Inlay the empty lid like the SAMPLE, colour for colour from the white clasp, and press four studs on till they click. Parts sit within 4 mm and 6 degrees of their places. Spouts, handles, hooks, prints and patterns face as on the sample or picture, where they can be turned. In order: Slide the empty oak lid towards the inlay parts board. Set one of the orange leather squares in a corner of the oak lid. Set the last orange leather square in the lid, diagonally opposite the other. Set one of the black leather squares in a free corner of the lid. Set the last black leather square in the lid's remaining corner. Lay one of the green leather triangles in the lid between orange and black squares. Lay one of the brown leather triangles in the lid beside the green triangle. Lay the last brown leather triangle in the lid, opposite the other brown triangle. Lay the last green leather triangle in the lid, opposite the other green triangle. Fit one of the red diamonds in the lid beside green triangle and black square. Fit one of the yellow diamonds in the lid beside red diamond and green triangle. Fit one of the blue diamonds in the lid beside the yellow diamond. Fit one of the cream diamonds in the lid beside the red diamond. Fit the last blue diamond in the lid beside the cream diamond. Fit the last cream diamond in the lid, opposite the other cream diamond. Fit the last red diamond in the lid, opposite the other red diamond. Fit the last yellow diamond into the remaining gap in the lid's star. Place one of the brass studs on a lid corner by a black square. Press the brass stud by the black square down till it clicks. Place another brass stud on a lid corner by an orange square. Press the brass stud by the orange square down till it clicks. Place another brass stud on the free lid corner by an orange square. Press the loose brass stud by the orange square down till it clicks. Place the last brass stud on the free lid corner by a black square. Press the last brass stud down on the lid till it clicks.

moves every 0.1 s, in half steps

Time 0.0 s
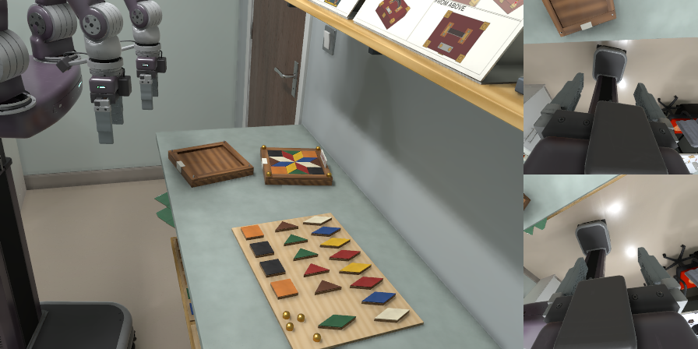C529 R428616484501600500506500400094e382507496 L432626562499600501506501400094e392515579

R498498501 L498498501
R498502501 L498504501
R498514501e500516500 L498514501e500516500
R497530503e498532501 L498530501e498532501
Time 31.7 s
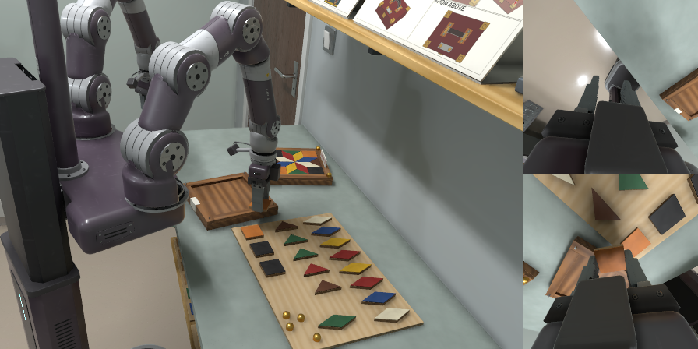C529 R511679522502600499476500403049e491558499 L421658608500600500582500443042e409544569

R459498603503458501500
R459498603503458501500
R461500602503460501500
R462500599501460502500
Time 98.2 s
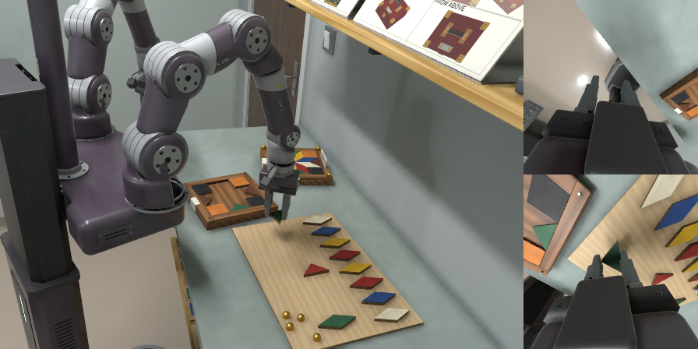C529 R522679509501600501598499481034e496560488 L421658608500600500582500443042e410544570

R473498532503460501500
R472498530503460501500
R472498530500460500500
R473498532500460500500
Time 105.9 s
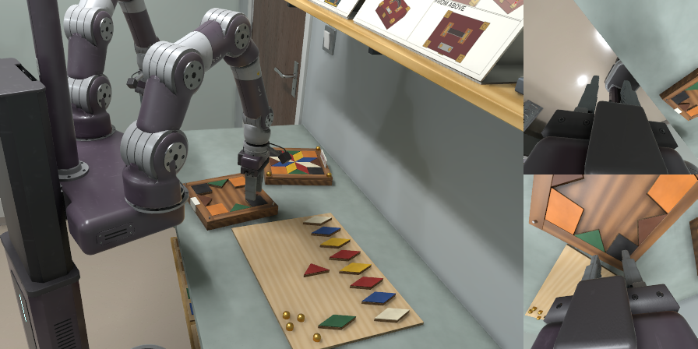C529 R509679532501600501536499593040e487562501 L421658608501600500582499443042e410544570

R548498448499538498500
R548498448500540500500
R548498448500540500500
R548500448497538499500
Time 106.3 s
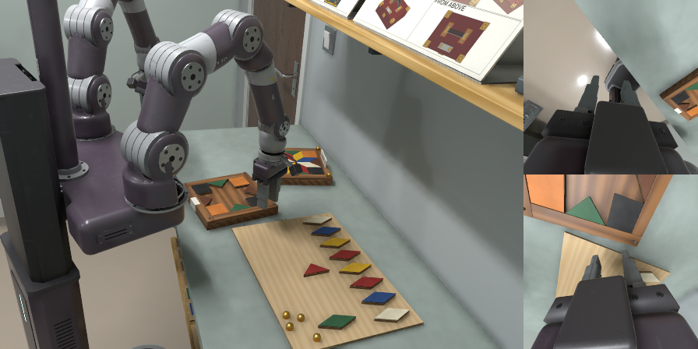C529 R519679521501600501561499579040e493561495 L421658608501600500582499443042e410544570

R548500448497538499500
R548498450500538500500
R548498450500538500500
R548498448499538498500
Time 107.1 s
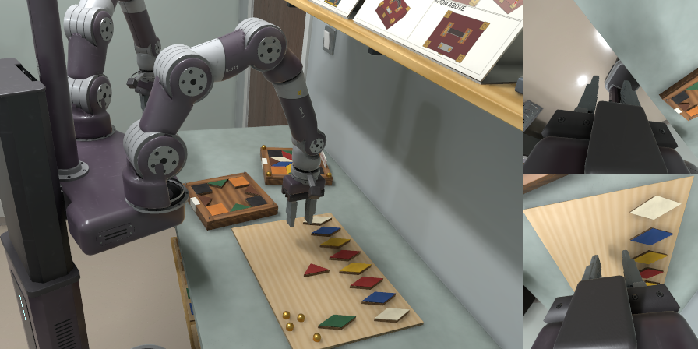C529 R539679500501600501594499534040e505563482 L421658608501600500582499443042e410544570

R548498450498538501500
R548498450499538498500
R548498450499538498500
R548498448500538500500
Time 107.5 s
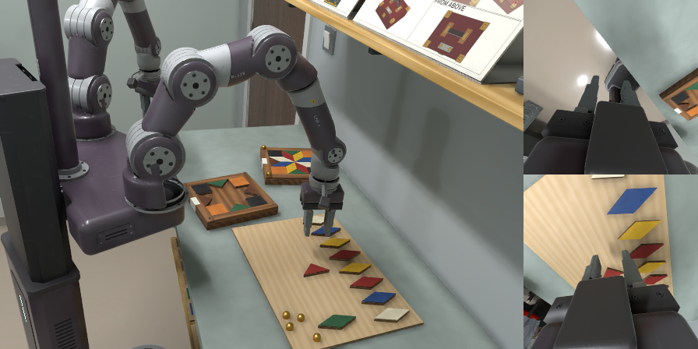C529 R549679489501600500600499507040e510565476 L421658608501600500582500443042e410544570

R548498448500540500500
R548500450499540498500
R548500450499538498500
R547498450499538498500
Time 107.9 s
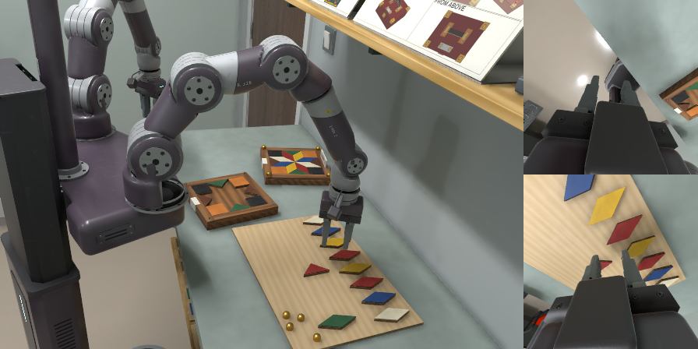C529 R560679479501600500598499478040e515568469 L421658608501600500582500443042e410544570

R546502449500538500500
R548506448500538500500
R547512450499538498500
R544516456497538499500
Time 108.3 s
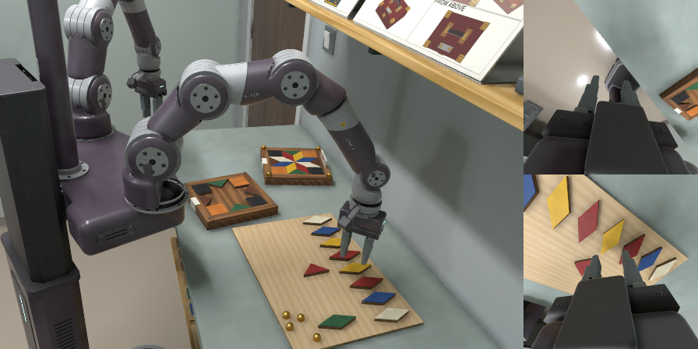C529 R569681468501600500588500452040e521573463 L421658608501600500582500443042e410544570

R536520463498538501500
R528520470499538498500
R516520480499534498500
R509518489499526498500
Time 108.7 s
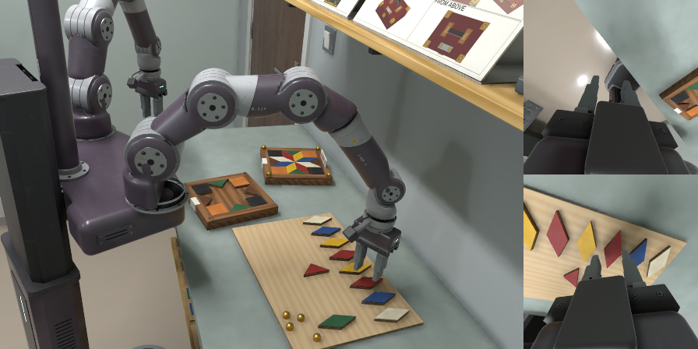C529 R576686461500600500572500430040e525580460 L421658608500600500582500443042e410544570

R503514497500514500500
R499510498
hold
hold
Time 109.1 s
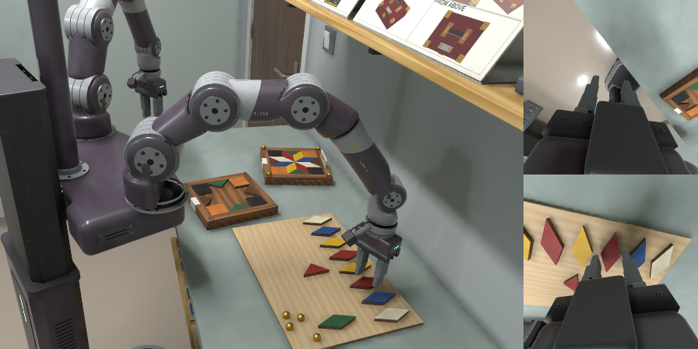C529 R576688461500600500567500426040e526582459 L421658608500600500582500443042e410544570

hold
R498498501
hold
R497498503
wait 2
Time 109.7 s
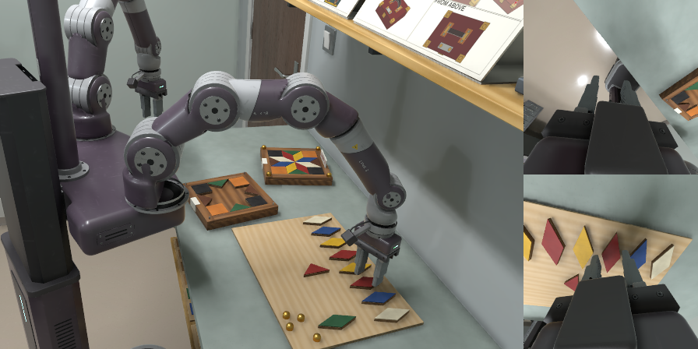C529 R576688461500600500567500426040e526582460 L421658608500600500582500443042e410544570

hold
R497500499
R497504499499500498500
R497508499
R497510499
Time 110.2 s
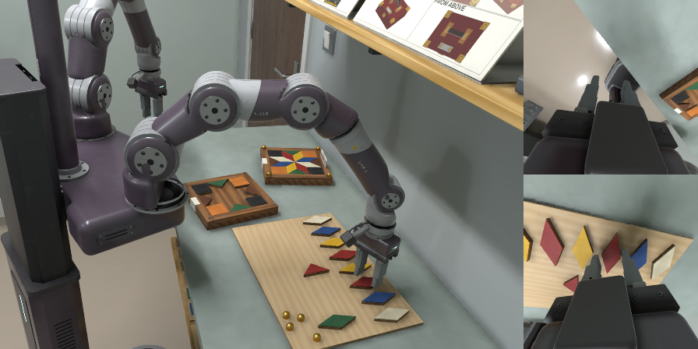C529 R576689461501600499568499426040e526582460 L421658608500600500582500443042e410544570

R497510499
R498510501
R498508501
R498506501
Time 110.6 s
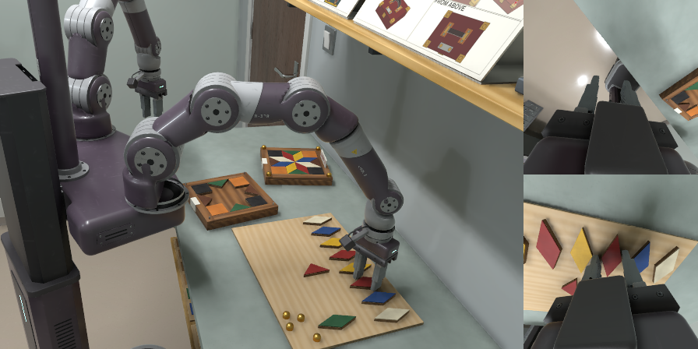C529 R576692461501600499568499426040e527584460 L421658608500600500582500443042e410544570

R497502499
R497500499
R497498499502500499491
hold
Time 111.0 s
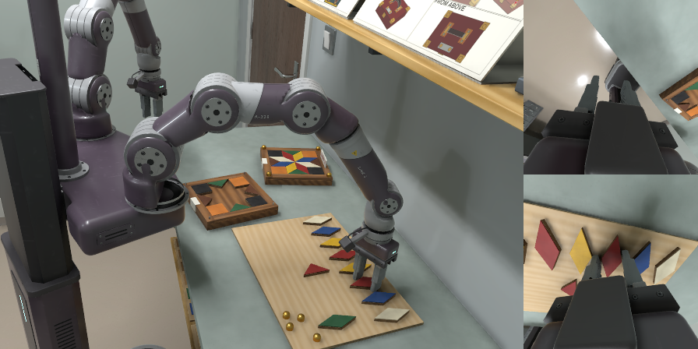C529 R576692461501600500567499426040e527584460 L421658608500600500582500443042e410544570

hold
hold
hold
R500498500500500500495
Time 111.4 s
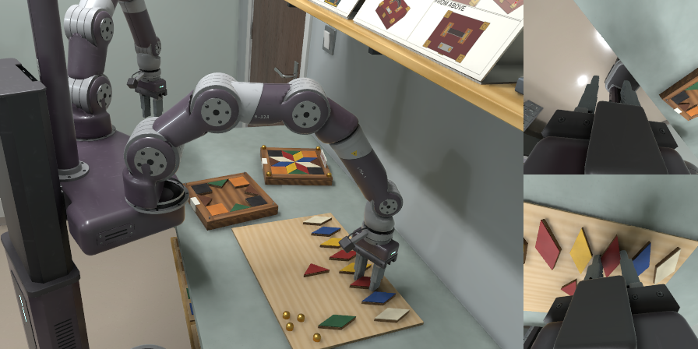C529 R576692461501600500567499426034e527584459 L421658608500600500582500443042e410544570

hold
hold
R497498499
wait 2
R497488499
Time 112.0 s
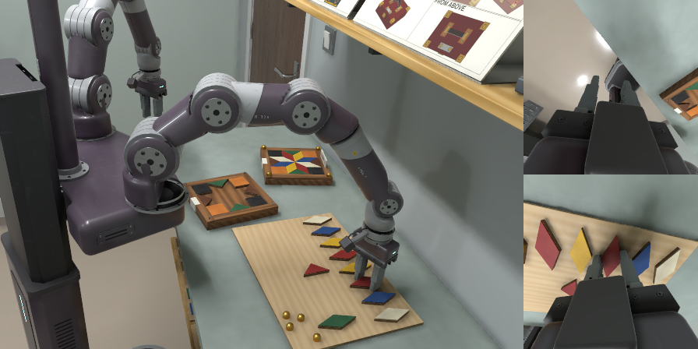C529 R576692461501600500567500426034e527584459 L421658608500600500582500443042e410544570

R496474501500502500500
R488462508500508500500
R475458521500514500500
R458456538500520500500
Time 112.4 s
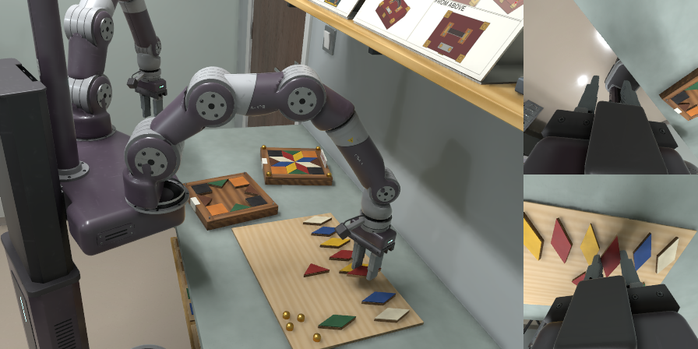C529 R573685464502600500562499422034e524578461 L421658608500600500582500443042e410544570

R443456551500524500500
R431468564501526502500
R423482571501526502500
R419494574501526502500
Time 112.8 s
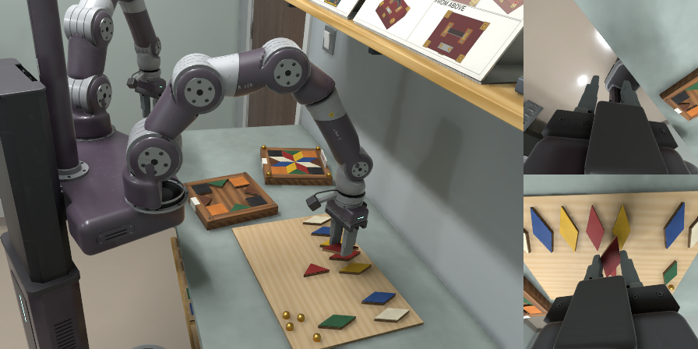C529 R559679478502600500547499412034e516568468 L421658608500600500582500443042e410544570

R419496574501526502500
R421498573501526502500
R419500574503526501500
R420500576503526501500
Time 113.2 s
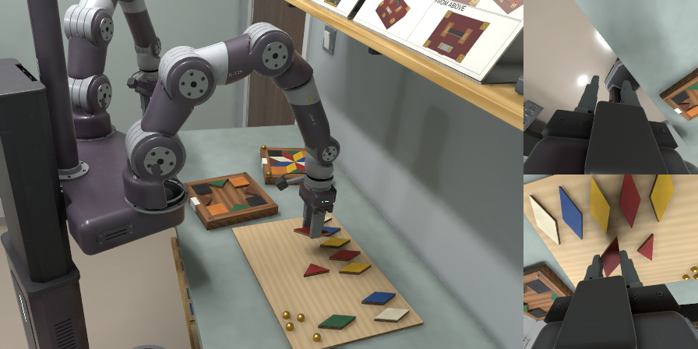C529 R543679493501600500529499404034e508564478 L421658608500600500582500443042e410544570

R420498576503526501500
R419498574501526502500
R419500574501526502500
R421500573503526501500
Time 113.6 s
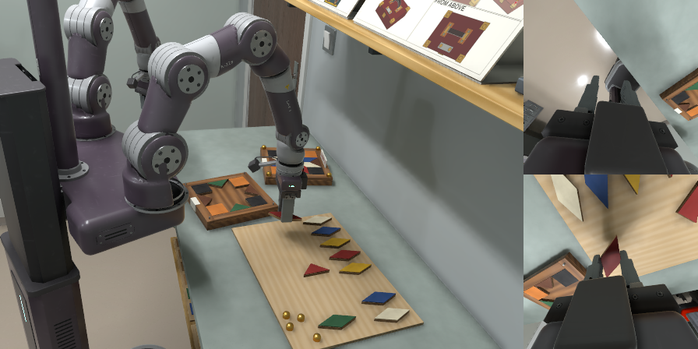C529 R527679509501600499511499401034e499561488 L421658608500600500582500443042e410544570

R422500575503526501500
R421500573503526501500
R419500574503526501500
R423498572503526501500
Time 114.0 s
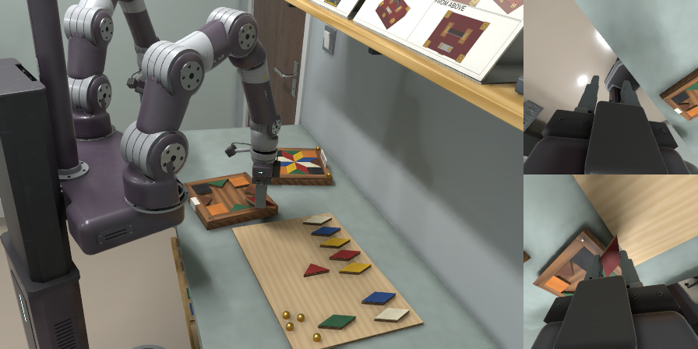C529 R511679525501600500492500400034e490561497 L421658608500600500582500443042e410544570

R428500569501526502500
R440506558501526502500
R452512544503524501500
R468518530503522501500
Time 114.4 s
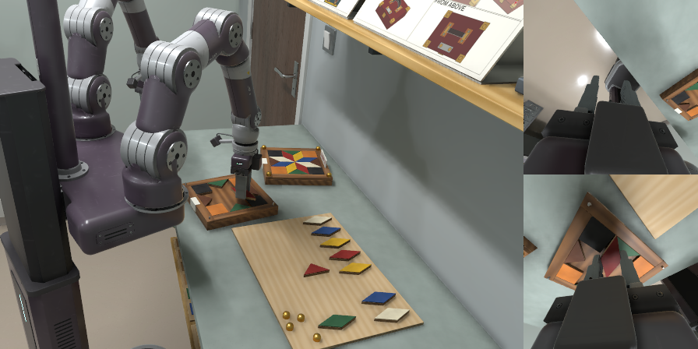C529 R499681536501600500474500403034e482563505 L421658609500600500582500443042e410544570

R482520517503518501500
R492516507
R498510501
hold
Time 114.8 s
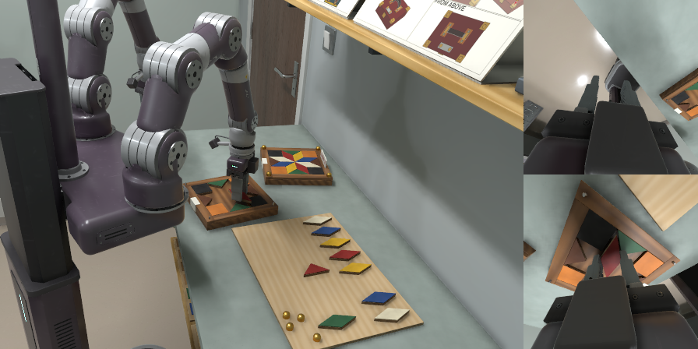C529 R498684538500600501469501405034e482565507 L421658608501600500582500443042e410544570

hold
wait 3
R500498494
hold
hold
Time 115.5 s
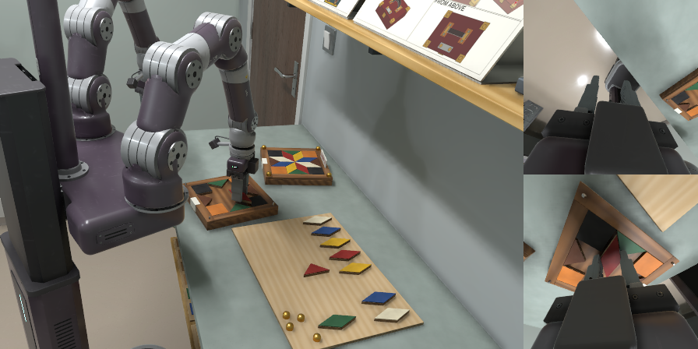C529 R498684538500600501469501405034e482565507 L421658608501600500582499443042e410544570

hold
R501502497
R501506497500502500500
R499508498
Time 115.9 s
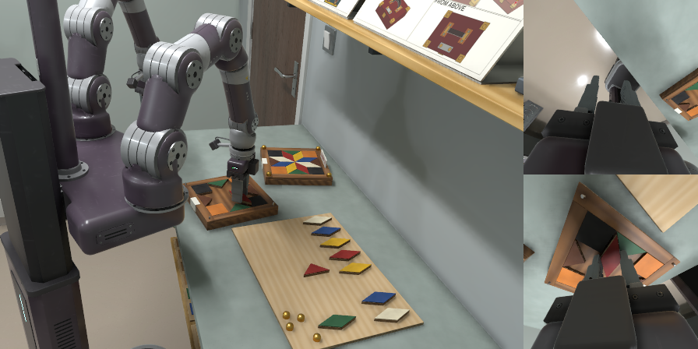C529 R498685538500600501468501405034e482566508 L421658608501600500582500443042e410544570

R499510498
R499508498
R499506498
R501502497
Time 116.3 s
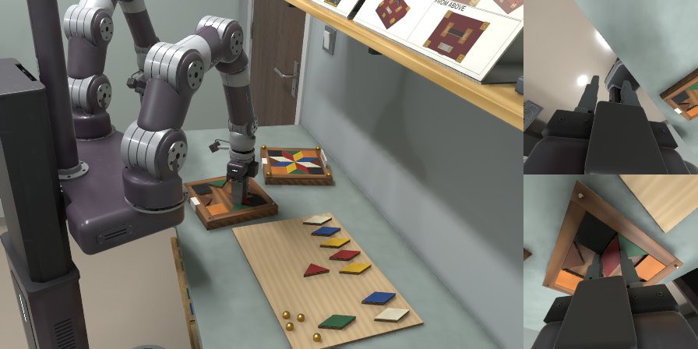C529 R498687538500600501468501405034e483567508 L421658608501600500582500443042e410544570

R504500494
hold
R503498495
R501498497500500500510
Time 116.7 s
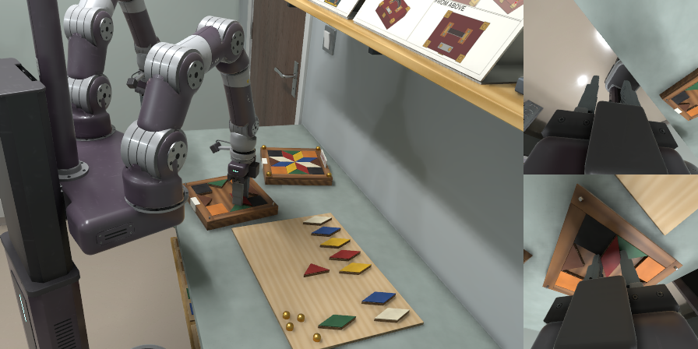C529 R498687537500600501468501405034e483567508 L421658608501600500582500443042e410544570

R501500497500500500503
hold
hold
hold
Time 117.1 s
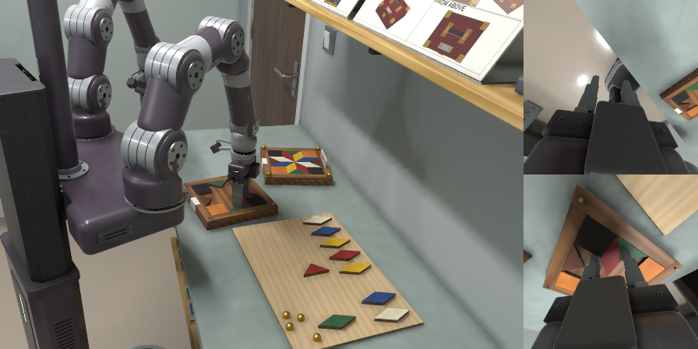C529 R499687537500600501468501405044e483568508 L421658608501600500582500443042e410544570

hold
hold
hold
hold
R499488498
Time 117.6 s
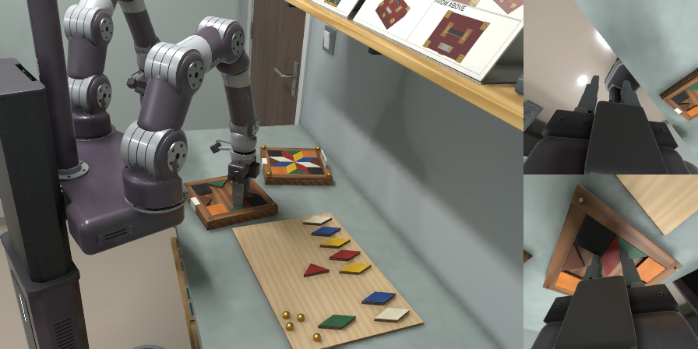C529 R499687537500600501468501405037e483568508 L421658608501600500582500443042e410544570

R501476496
R509466489500498500500
R522462478500496500504
R540472461500494500500
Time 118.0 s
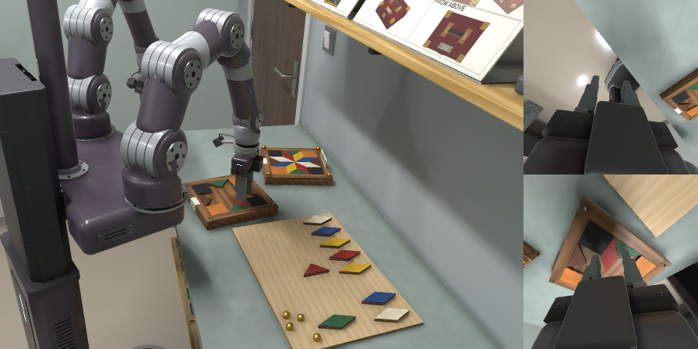C529 R502680535501600501470501405041e483563505 L421658608501600500582499443042e410544570

R557484449500492500500
R570494438500492500500
R576498432497492499500
R579500427497492499500
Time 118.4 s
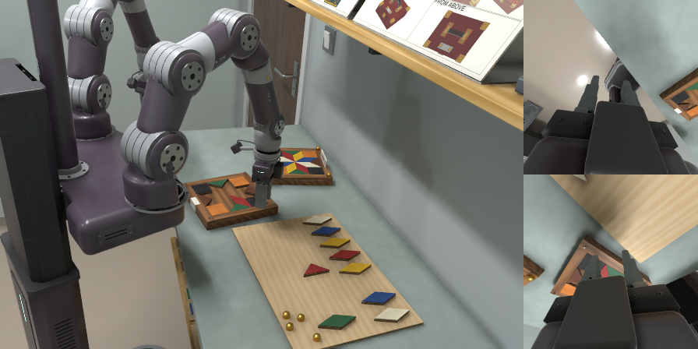C529 R516679522500600501475501403041e491561497 L421658608501600500582499443042e410544570

R581498426499492498500
R583498427499494498500
R581500428499494498500
R583500427497492499500
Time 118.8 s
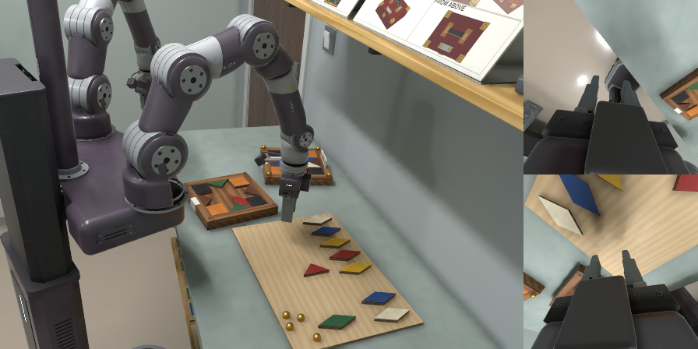C529 R533679507500600501480501402041e501562488 L421658608501600500582499443042e410544570

R583500427497492499500
R583498427499492498500
R581500428499492498500
R581502426499492498500
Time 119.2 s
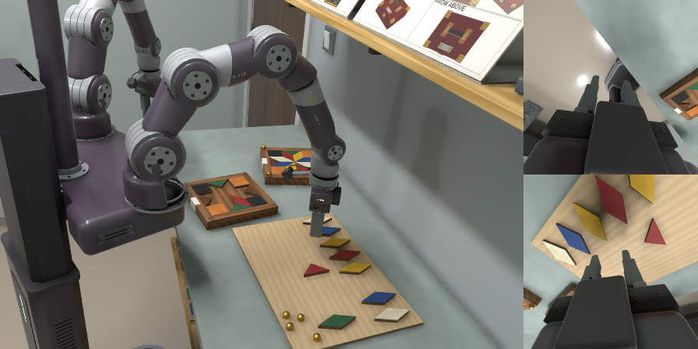C529 R550679492500600501486501401041e510565478 L421658608501600500582499443042e410544570

R581508428497492499500
R580514431497492499500
R577518434499492498500
R564520445499494498500
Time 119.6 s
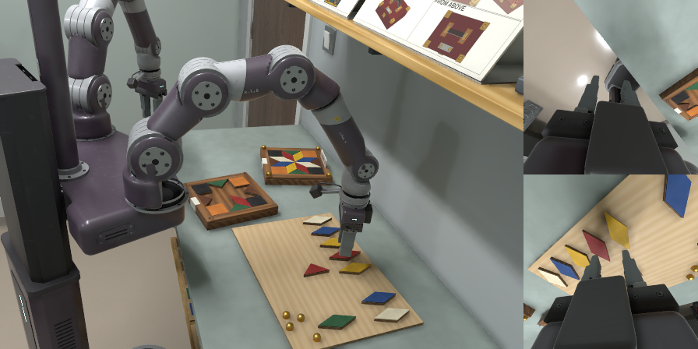C529 R566682478500600501491501400041e519572470 L421658608501600500582500443042e410544570

R548520456499494498500
R532520470499494498500
R518520483499494498500
R506516492
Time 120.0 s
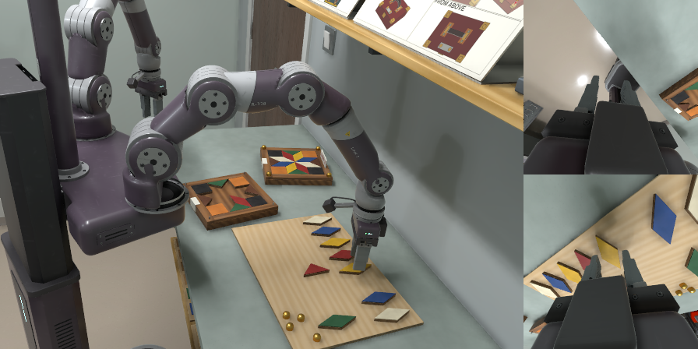C529 R572687473500600500495500400041e524578466 L421658608500600500582500443042e410544570

R501510497
hold
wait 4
R498498501
hold
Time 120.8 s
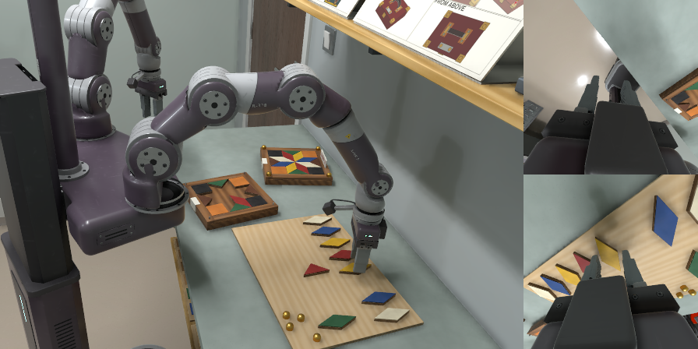C529 R572688473501600500495500400041e524580466 L421658608500600500582500443042e410544570

R496498501
hold
hold
R499500498
R500504500
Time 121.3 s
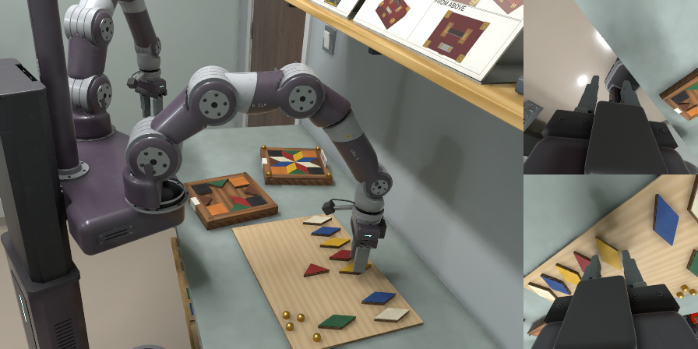C529 R572688473501600500495500400041e524580466 L421658608500600500582500443042e410544570

R500508500
R498508501
R498510501
R498510501
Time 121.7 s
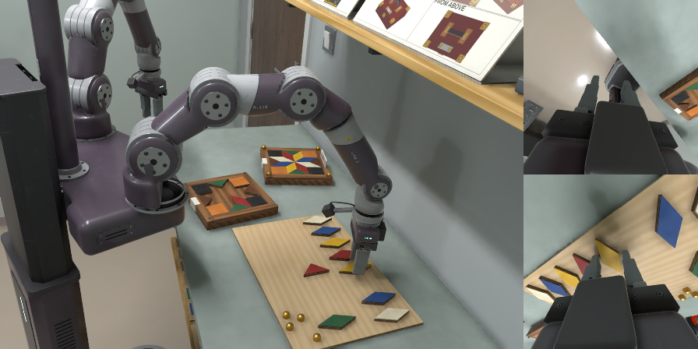C529 R572690473501600500495500400041e525581467 L421658608500600500582500443042e410544570

R497510499
R499506498
R499504498
hold
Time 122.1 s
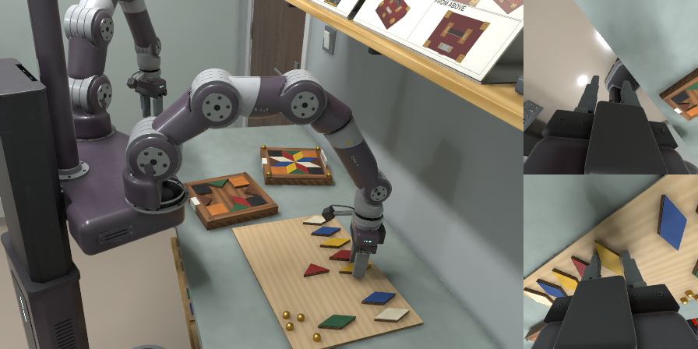C529 R572692473501600500495500400041e525583467 L421658608500600500582500443042e410544570

R497500499
R498500501500500500489
hold
hold
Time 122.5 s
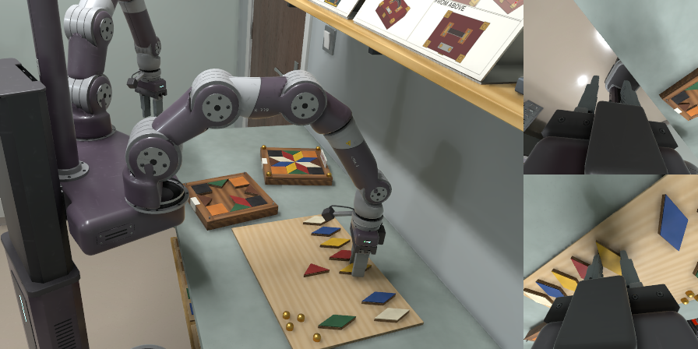C529 R572692473501600500495500400034e525583467 L421658608500600500582500443042e410544570

R497498499
R497498499499500498495
hold
R497498499500500500500
hold
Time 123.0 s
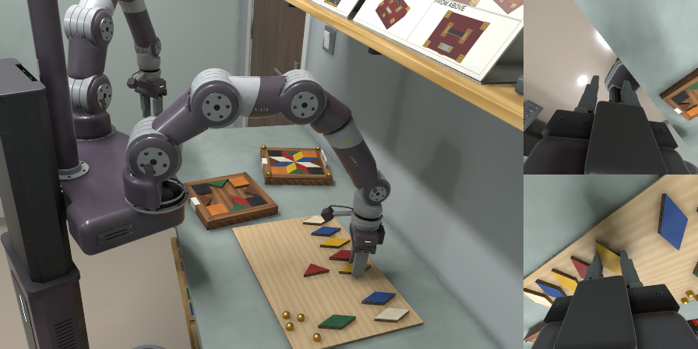C529 R572692473501600500495500400034e525583467 L421658608500600500582500443042e410544570

hold
R500486500
R496474501500498500500
R485462507500490500500
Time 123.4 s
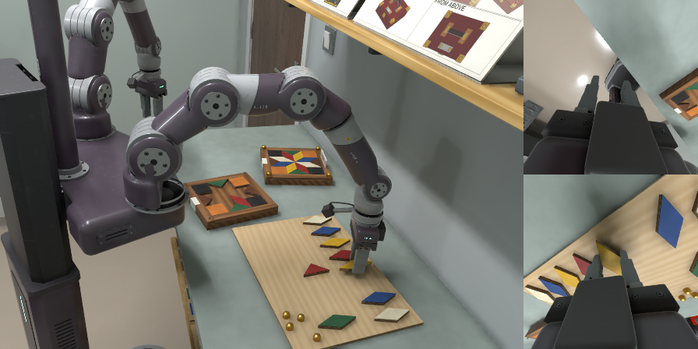C529 R572689473501600500497500400034e524581467 L421658608500600500582500443042e410544570

R472458518500480500500
R454456532500472500500
R435458545500468500500
R421468554501466502500
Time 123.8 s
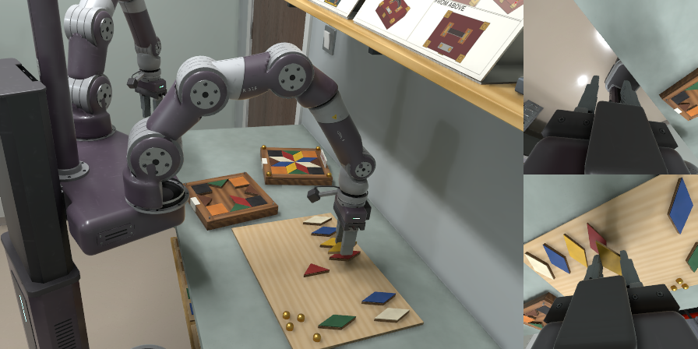C529 R562681481502600500517499401034e518571470 L421658608500600500582500443042e410544570

R411482562501464502500
R408494565501464502500
R408498565501464502500
R406500566501464502500
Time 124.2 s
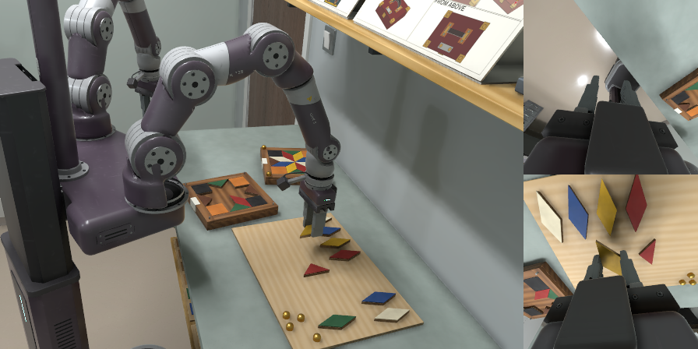C529 R543679495502600500541499409034e508564478 L421658608500600500582500443042e410544570

R405500564501464502500
R407500563501466502500
R408500565501466502500
R409500567501464502500
